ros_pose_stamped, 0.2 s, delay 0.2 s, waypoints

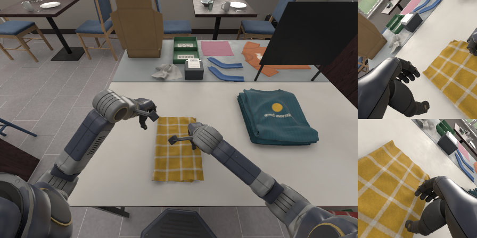R 448 -24 843, 1 0 -100, 99 17 1, 56, tips 15 11 124, 21 82 125, 4 82 125, -13 83 122, -28 85 110. L 470 162 943, 3 -1 -100, -97 22 -3, 56, tips 15 -11 124, 21 -82 126, 4 -82 126, -12 -83 122, -28 -86 109. Base. Head 5 52. Camera 108 7 1430, 61 5 -79, 9 -100 0
right_pose: {position: {x: 0.4481, y: -0.0239, z: 0.8430}, orientation: {x: 0.644, y: 0.765, z: 0.003, w: 0.005}}
right_gripper: {position: 0.0558}
right_thumb: {thumb_x: 0.0149, thumb_y: 0.0113, thumb_z: 0.1244}
right_index: {index_x: 0.0213, index_y: 0.0822, index_z: 0.1251}
right_middle: {middle_x: 0.0035, middle_y: 0.0821, middle_z: 0.1252}
right_ring: {ring_x: -0.0126, ring_y: 0.0829, ring_z: 0.1216}
right_little: {little_x: -0.0281, little_y: 0.0849, little_z: 0.1095}
left_pose: {position: {x: 0.4704, y: 0.1623, z: 0.9427}, orientation: {x: -0.623, y: 0.782, z: -0.013, w: 0.011}}
left_gripper: {position: 0.0561}
left_thumb: {thumb_x: 0.0148, thumb_y: -0.0112, thumb_z: 0.1243}
left_index: {index_x: 0.0210, index_y: -0.0823, index_z: 0.1255}
left_middle: {middle_x: 0.0037, middle_y: -0.0823, middle_z: 0.1256}
left_ring: {ring_x: -0.0125, ring_y: -0.0828, ring_z: 0.1215}
left_little: {little_x: -0.0280, little_y: -0.0856, little_z: 0.1094}
base: {forward: 0.0000, left: 0.0000, turn_left: 0.000}
head: {pan: 0.087, tilt: 0.907}

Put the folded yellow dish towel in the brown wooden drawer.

right_pose: {position: {x: 0.4478, y: -0.0144, z: 0.8382}, orientation: {x: 0.644, y: 0.765, z: 0.004, w: 0.005}}
right_thumb: {thumb_x: 0.0151, thumb_y: 0.0120, thumb_z: 0.1244}
right_index: {index_x: 0.0213, index_y: 0.0820, index_z: 0.1251}
right_middle: {middle_x: 0.0036, middle_y: 0.0815, middle_z: 0.1252}
right_ring: {ring_x: -0.0126, ring_y: 0.0826, ring_z: 0.1216}
right_little: {little_x: -0.0280, little_y: 0.0849, little_z: 0.1095}
left_pose: {position: {x: 0.4699, y: 0.1614, z: 0.9428}, orientation: {x: -0.621, y: 0.784, z: -0.014, w: 0.010}}
left_thumb: {thumb_x: 0.0148, thumb_y: -0.0109, thumb_z: 0.1242}
left_index: {index_x: 0.0210, index_y: -0.0820, index_z: 0.1255}
left_middle: {middle_x: 0.0038, middle_y: -0.0820, middle_z: 0.1256}
left_ring: {ring_x: -0.0125, ring_y: -0.0830, ring_z: 0.1216}
left_little: {little_x: -0.0279, little_y: -0.0856, little_z: 0.1094}
base: {forward: -0.0008, left: 0.0000, turn_left: 0.000}
